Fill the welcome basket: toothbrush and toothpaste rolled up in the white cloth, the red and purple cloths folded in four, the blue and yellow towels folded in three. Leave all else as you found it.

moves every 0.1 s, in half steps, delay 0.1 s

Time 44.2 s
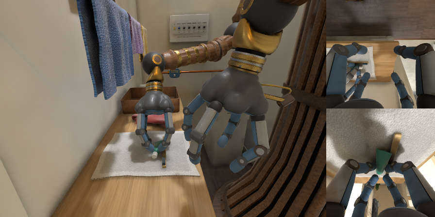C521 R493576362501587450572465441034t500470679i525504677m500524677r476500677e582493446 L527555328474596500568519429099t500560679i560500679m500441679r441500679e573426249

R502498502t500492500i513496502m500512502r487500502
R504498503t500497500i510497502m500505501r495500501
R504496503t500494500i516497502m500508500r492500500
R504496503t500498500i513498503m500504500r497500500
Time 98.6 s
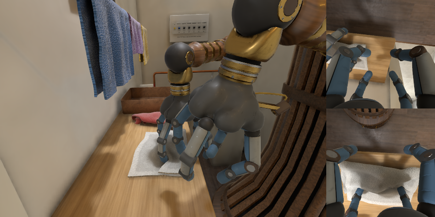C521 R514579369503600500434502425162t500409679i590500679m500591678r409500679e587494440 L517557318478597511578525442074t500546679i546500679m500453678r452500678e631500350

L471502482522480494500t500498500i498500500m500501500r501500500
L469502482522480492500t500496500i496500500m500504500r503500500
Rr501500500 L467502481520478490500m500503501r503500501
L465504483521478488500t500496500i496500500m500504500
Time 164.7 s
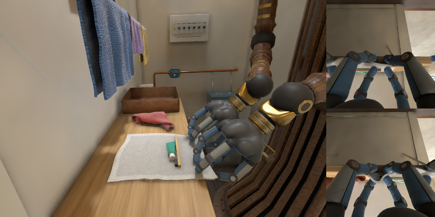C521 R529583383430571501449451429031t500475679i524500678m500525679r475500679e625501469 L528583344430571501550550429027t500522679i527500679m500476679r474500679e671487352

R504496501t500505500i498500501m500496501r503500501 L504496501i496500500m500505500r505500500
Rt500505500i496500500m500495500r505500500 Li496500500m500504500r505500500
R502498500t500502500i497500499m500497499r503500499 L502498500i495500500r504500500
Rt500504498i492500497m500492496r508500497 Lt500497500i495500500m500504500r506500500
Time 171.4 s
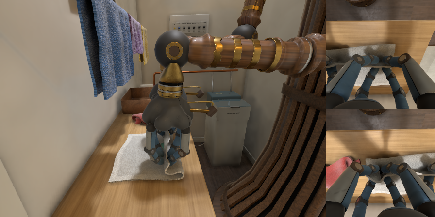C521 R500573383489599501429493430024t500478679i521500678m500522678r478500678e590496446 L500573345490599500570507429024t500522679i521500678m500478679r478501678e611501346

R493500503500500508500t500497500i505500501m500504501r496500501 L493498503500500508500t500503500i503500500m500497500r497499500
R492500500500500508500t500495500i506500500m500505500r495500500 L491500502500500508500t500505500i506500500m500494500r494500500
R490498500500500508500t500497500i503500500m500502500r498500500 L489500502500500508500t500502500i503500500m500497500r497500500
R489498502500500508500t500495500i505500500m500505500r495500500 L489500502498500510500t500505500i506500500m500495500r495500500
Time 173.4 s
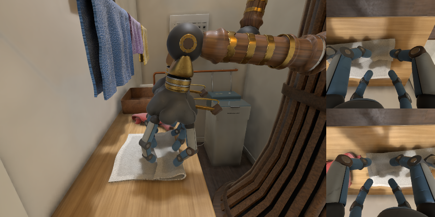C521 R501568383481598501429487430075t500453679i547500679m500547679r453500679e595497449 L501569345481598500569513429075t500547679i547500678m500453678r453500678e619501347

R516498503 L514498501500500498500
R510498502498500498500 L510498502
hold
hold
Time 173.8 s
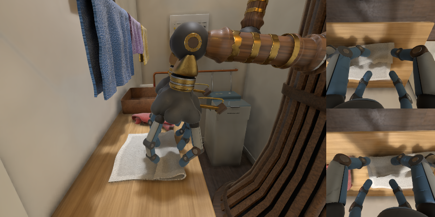C521 R504568383482598500429488430080t500450679i550500679m500549679r450500679e596498450 L503568345482598500569512429080t500550679i549500678m500450679r451500678e620501347

hold
R502502502t500498500i502500500m500503500r498500500 L505502503
R500504502500500498500t500497500i503500500r497500500 L511504506500500498500
R500508502t500496500i504500500m500504500r496500500 L514508509t500497499i496500499m500505499r504500499
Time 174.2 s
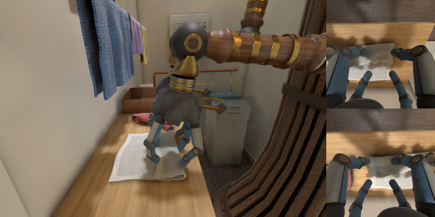C521 R503569383483599501429488430083t500448679i551500679m500551679r449500679e596498449 L504569345483599500569512429080t500550679i549500678m500450679r451500678e621501348

R500510502501500496500 L514510509500500498500t500499500i500500501m500501500r500500501
R502512502499498496500t500496500i504500500m500504500r496500500 L514510509500500498500t500498500i497500500m500503500r503500500
R500512500499498496500 L512512511500500498500t500501501i501500501m500499501r499500501
R500514500t500496500i505500500m500505500r495500500 L511514508499500496500
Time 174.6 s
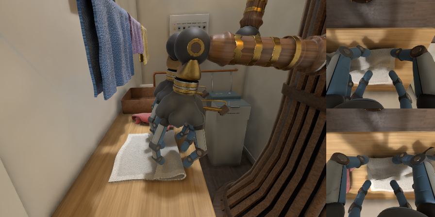C521 R503572383486599501429491430092t500444679i555500679m500555679r445500679e594497448 L507572347485599500569511429076t500548679i547500679m500453679r452500679e622501348

R498512502498500498500m500503500 L509514506
R500514502499500496500 L505514503500500498500
R500516502501500496500 L502516500501500496500
R502518502501500496500 L500518500501500496500
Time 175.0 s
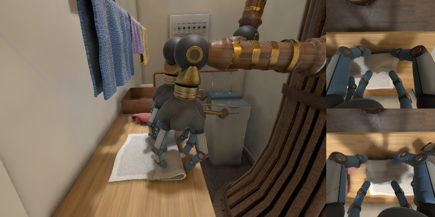C521 R502576383489599501429492430097t500441679i559500679m500558679r441500679e592496447 L508576348488599500569509429078t500549679i548500679m500452679r452500679e621501348

R502520502499500496500 L500516502501500496500
R500514500499500496500 L502514502
R500508500 L502510502498500498500
R502504502
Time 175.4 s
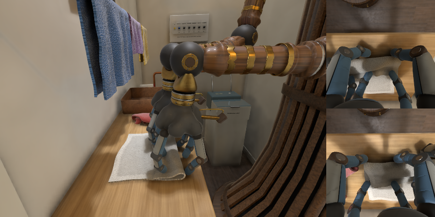C521 R502579383492600500429494430097t500441679i559500679m500558679r441500679e590496446 L508579348490599500570507429078t500549679i548500679m500452679r452500679e619501347

L502500500m501499500
hold
Rt500502500i497500500m500498500r503500500 Lt500499500i499500500m501501500r501500500
Ri496500499m500495499r504500499
Rt500505499i492500499m500491498r508500499 Lt500499500
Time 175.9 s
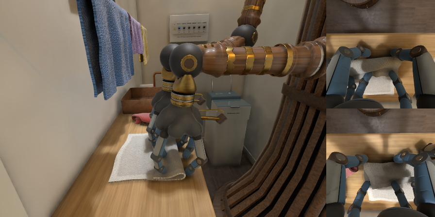C521 R502579383492600500429494430096t500442679i558500679m500558679r442500679e590496446 L508579348490600500570507429078t500549679i548500679m500452679r452500679e619501347

Rt500505499i492500499m500491498r508500499
Rt500502501i500500501m500500501r501500501 Lt500499500i499500500m500501500r501500500
R504498501t500501500i499500500m500499500r501500500 Lm500502500
R506498501t500504499i494500499m500494499r506500499 Lt500498500i498500500m500503500r502500500
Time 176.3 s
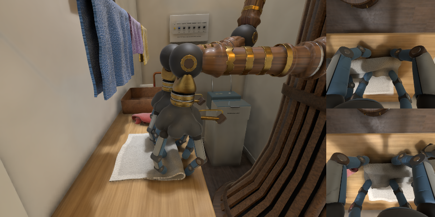C521 R502580383492600500429494430086t500446679i553500678m500552678r448500678e590496446 L507579348490600500570507429076t500548679i547500679m500452679r452500679e619501347

Rt500505499i492500499m500492499 Lt500496499i495500499m500505499r505500499
R506498501r506500499 L504500503t500494498i492500497m500508497r509500497
R506498501t500504499i496500499m500495499r504500499 Li492500498m500508498r508500498
R506500501500500502500i496500499m500495499r504500499 L504498501500500502500t500496499
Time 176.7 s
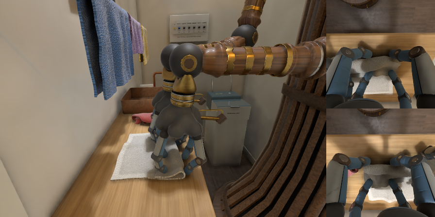C521 R503579383492600500429494430075t500451678i546500677m500546677r454500677e591496447 L508580348490600500570507429066t500543678i541500677m500457677r459500677e619501347

R505500503t500503500 Lr503500500
R507498504i497500500r503500500 Lt500498500i497500499m500504499r503500499
R506498501t500502500i497500500m500497500 Lt500498500
R506498501t500502500i497500500m500497500r503500500 Lt500498500i497500500m500504499r502500500
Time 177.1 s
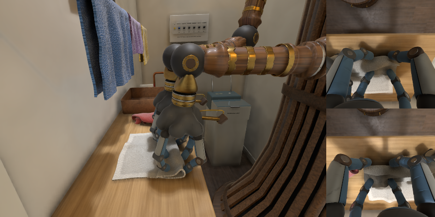C521 R504579383491600500429494430069t500454677i543500677m500543677r458500677e592496447 L508579348489599500570507429060t500540677i538500677m499460677r463500676e620501347

R506498501502500502500t500503500i497500500m500496500 Li497500500r502500500
R506500501i497500500r503500500 L504498501500500502500t500498500m501504499
R508500502500500502500t500502500i497500499m500496499 Li497500499r502500500
R507498504500500502500t500502500i496500499m500496499r503500500 Li497500499m501504499r502500500
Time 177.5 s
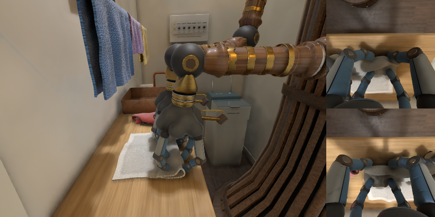C521 R505579383490599501429493430063t500457677i541500677m500540677r461500677e593497448 L508579348489599500570508429056t500537677i537500677m499462677r465500676e620501348

R507498504500500502500t500502500 Lt500499500i496500499
R506500501499500504500t500502500m500496500r502500500 Lt500498500m501504499r502500500
R506500501t500502500i497500500r502500500 L502500502
R506498501500500502500t500502500m500496500r502500500 L502500502500500502500i496499499m501505499
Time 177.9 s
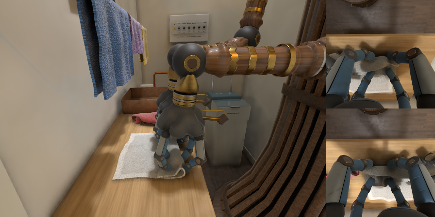C521 R506579383487599500429491430058t500460677i538500677m500538677r463500677e595497449 L508579348489599500570508429053t500535677i535501677m499463677r467500676e620501348

R506498501500500502500t500502500i497500500r502500500 Lt500499500r502500500
R505500503501500504500t500502500i496500500m500496499r502500500 L504498501t500499500
R505500503t500502500m500496499r503500500 Li496498499m501505499
Rt500502500i496500499m500496499 Lt500499500
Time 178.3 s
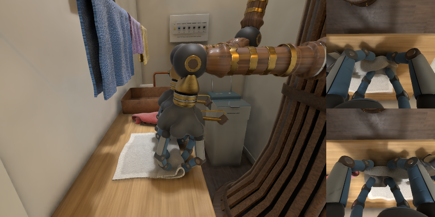C521 R507579383485599501430490430054t500463677i536500677m500536677r466500677e597498450 L508579348488599500570509429052t500534677i534501677m499463677r468500677e621501348

R504498503500500502500t500502500m500495499r503500500 Lt500498500m501506499r501500500
Rt500502500i496500499 Li496499499
R504500501t500502500 Li495499499r502500499
Rt500502500m500496499r502500500 Lt500498499m501507498
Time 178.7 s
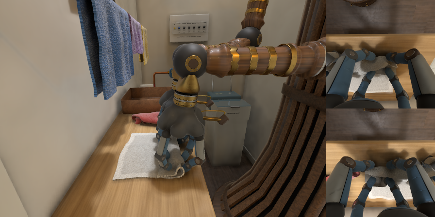C521 R507579383484599500430489430049t500465677i533500677m500534677r468500677e597498450 L508579348488599500570509429050t500533677i534502677m499464678r469500676e621501348

Rt500502500i497500500m500495499 Li495498499r502500500
R502498502i496500499r502500499
Rt500502500m501495499r502500499 Lt500499500
Ri496500499m501495499
Rt500502500r502500500 Li495498499m502507498
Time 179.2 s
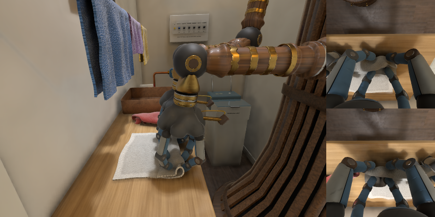C521 R507579383484599500430489430044t500468677i532499677m499532677r471500676e597498450 L508579348488599500570509429049t500533677i533501678m498464678r471500676e621501348

Ri496501499m501495499r502500500 Lt500498500r501500500
Rt500502500i495501499r502500500 Li494499498
R502500502m500495499r502500500 Lm502508498
Rm500494498 Lt500498499i493499498r502500500
Rt500502499i494501498r502500499
Rm501494498r502500499 Lt500497499
Lm502509497r501500499
Rr502500500
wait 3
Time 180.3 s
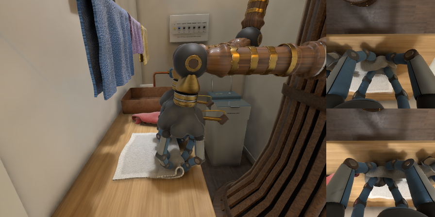C521 R507579383484599500430489430038t500471677i530499677m499529678r474500676e597498450 L508579348488599500570509429048t500532678i533502678m498464679r473500676e621501348

hold
R502498502500502500500
L502498500
hold
R502498502500500498500
R502496502 L502498500
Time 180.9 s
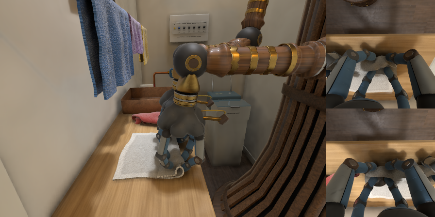C521 R507579383485599500429489430038t500471677i530499677m499529677r474500676e597498450 L508579348488599500570509429048t500532678i533502678m498464679r473500676e621501348

L502496500500502502500
R502496502500500498500
R502494502 L504496501500500498500
R502494502499500496500 L502494500
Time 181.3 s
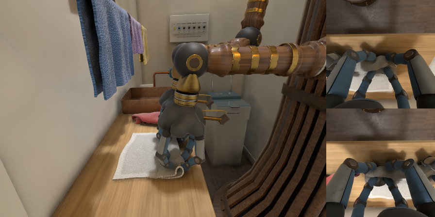C521 R507578383486599500429490430036t500471677i529499677m499527677r474500676e597498450 L508579348487599500569509428048t500532678i533501678m497465679r473500676e621501348

R502494502500500492500 L500492500499500494500
R502492502500500488500 L500492502500500490500
R502490502501500486500t500501500 L500492502500500488500
R502490502501500486500 L502490500499500485500
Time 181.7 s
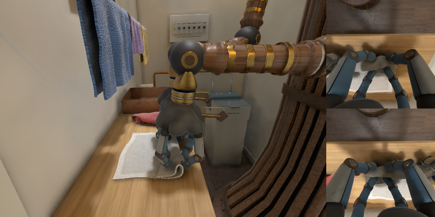C521 R508577383494600500429496430035t500472676i528500677m500526676r475500676e593497448 L508577348494600501570504429045t500531678i532501678m497467678r473500676e617501347

R504490501499500485500 L502488500499500485500
R504490501499502485500i496500499m500498499r502500500 L500490502501500486500
R502490502501502486500 L500492502501502486500
R502492502501500484500 L502492502499502485500
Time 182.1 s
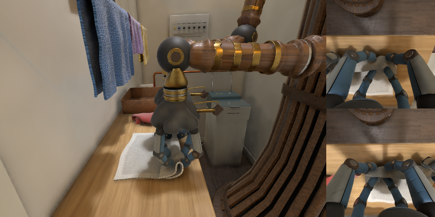C521 R508575383505600500428504431034t500472677i527499677m500526676r475500677e588495445 L508576348505600500570497428044t500531677i532501678m497467678r473500676e609501346

R502494502499500484500t500501500m500498500e474488478 L502492502499500485500
R504494503499500485500i497501499 L502492502501500486500i494499498
R504492501501500486500m500498500 L502492500501500484500
R502492502501500486500t500501500i497501499m500497499r502499499 L504492501499500484500
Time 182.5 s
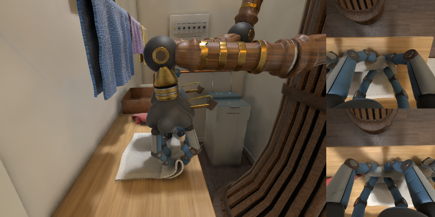C521 R509574383516599500429511430032t500473677i526499677m500525677r476501677e583493442 L509575348515599500569490428044t500531677i532501678m497467678r473500676e602500345

R504494501499500485500 L504492503499500485500
R504494501499500485500i497500499 L502492502500500488500r501500500
R504494503500500490500t500501500i497500499 L504494503500500490500t500499500i498499499m500502500
R504496503500500492500 L502496500500500492500
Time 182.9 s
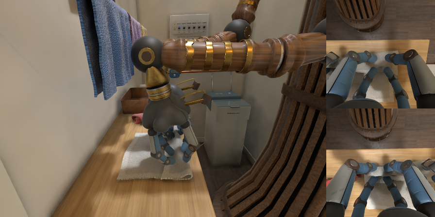C521 R509573383526597499431518430030t500474677i524500676m500523676r477500676e578490439 L509573348525597500568482429037t500529677i527500676m500473676r474500676e595499345

R504498503 L504498501499500494500t500502502i503500503m500496503r496500503
R502498502500500498500t500501500m500498500r502500500 L502496502t500502501i503500502m500497502r497500502
Lt500498499i497500499m500503499r502500499
L502498502t500500501i500501500m501500500r499500500
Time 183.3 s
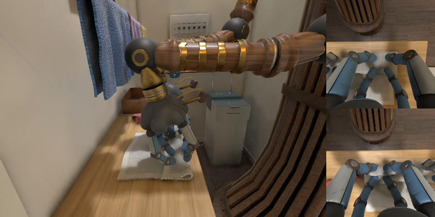C521 R510573383529596500431521430028t500475677i523500676m500522676r478500676e577490439 L509573348529596500567480429040t500530678i528500678m500471678r472500678e594499345

Rt500501500i498500500 Lt500498500i496500499m500504499r503500500
Lt500498499i496500499m500504499r504500499
Rt500501500m500499500r501500500 Lt500501501i503500502m500497502r497500502
Rt500501500m500498500r502500500 Li505500502m500496502r496500502
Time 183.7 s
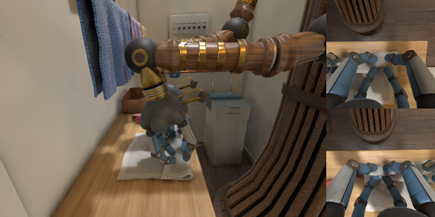C521 R510573383529596500431521430026t500475677i521500676m500521676r478500676e577490439 L509573348529596500567480429034t500528677i525500677m500475677r475500677e594499345

Rt500502500 Lt500503502i507500502m500494502r494500502
Ri498500499r502500499 L504498503500500502500t500503500i505500500m500496500r496500500
Rm500498499r502500499 L504498503501500506500t500501500i501500500m500498500r499500500
Rt500502499r502500499 L503498505500500510500t500504500i505500500m500495500r495500500
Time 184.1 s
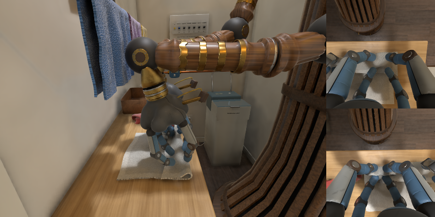C521 R510573383529596500431521430024t500477677i521500676m500520676r480500676e577490439 L509573348526597500568482429044t500532679i531500679m500469679r469500679e595499345

Ri498500500 L503498505499500514500t500501500i502500500m500498500r498500500
L505500505499500516500t500506500i506500500m500494500r494500500
Rt500501500 L505500505501500516500t500501500i501500500m500499500r499500500
L503500507501500516500t500506500i506500500m500494500r494500500
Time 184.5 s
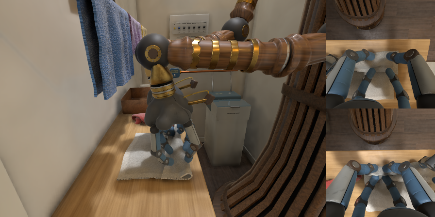C521 R510573383529596500431521430023t500478677i520500676m500520676r480500676e577490439 L510573349514599500569490429052t500536679i536500679m500464679r464500679e603500346

Rr502500500 L503500507499500514500t500501500i501500500m500499500r499500500
Ri498500499m500498499 L503500505499500514500t500506500i506500500m500494500r494500500
L505502505499500514500t500501500i501500500m500499500r499500500
Rt500502500r502500499 L505502505499500514500t500506500i507500500m500493500r493500500
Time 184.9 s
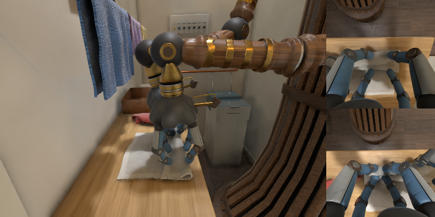C521 R510573383529596500431521430022t500478677i519500676m499519676r480500677e577490439 L510574349504600500570497429061t500540679i540500679m500460679r460500679e610501346

L505502505501500515500t500501500i502500500m500499500r499500500
Rm501498500 L505502505501500515500t500506500i506500500m500494500r494500500
Ri498500500m501497500r503499499 L505504505499500514500t500501500i501500500m500499500r499500500
Rt500502499 L503504505500500510500t500505500i506500500m500494500r494500500
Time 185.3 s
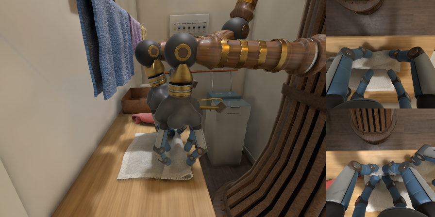C521 R510573383529596500431521430021t500478677i519499676m500519676r481501676e577490439 L510574350494600500570504429070t500545679i544500679m500456679r456500679e618501347

Ri497501499m500497499 L504506503499500506500
Rr503500499 L502508502499500504500
Rt500502499 L502510502
L502512500500500502500
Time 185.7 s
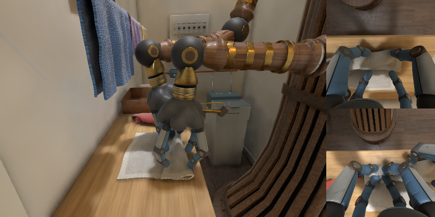C521 R510573383529596500431521430020t500479677i518500676m500518676r482501676e577490439 L510577350492600500570506428077t500548679i549500679m500452679r452500679e620501348

L502514500
L502512502
L502506502t500498500i499500500m500501500r501500500
L502504502i498500500m500502500r502500500
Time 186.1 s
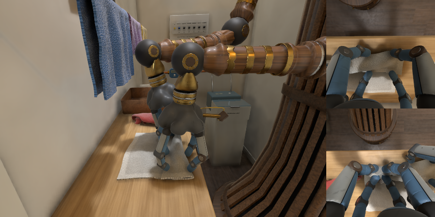C521 R510573383529596500431521430019t500479677i518500676m500518676r482501676e577490439 L510579350491600500570506428077t500548679i549500679m500452679r452500679e620501348

L502504502500500502500t500495498i493500498m500507498r507500498
Lt500493498i490500497m500510497r510500497
L504502503502500502500t500493498m500509497
Li494500499m500506499r506500499
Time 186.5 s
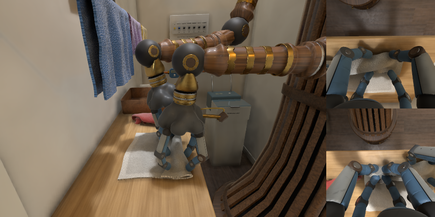C521 R510573383529596500431521430019t500479677i518500676m500518676r482501676e577490439 L510579350490600500570507428061t500541677i540500676m500460676r461500676e621501348

L504500501502500502500t500497500m500505500r504500500
L504500503501500504500t500497500i496500500
L504500503t500497500i495500499m501505499r503500500
Lt500496500m501506499
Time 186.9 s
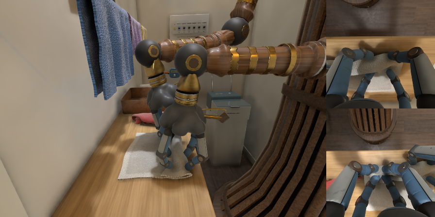C521 R510573383529596500431521430019t500479677i518500676m500518676r482501676e577490439 L510579350488599500570508429058t500538677i538501677m499461677r464500676e622501348

L504500501500500502500i495500499m501506498r503500499
Lt500496499i495499499m501507498
Li495499499r503500500
Li495499499m502508498
Lt500497500r502500500
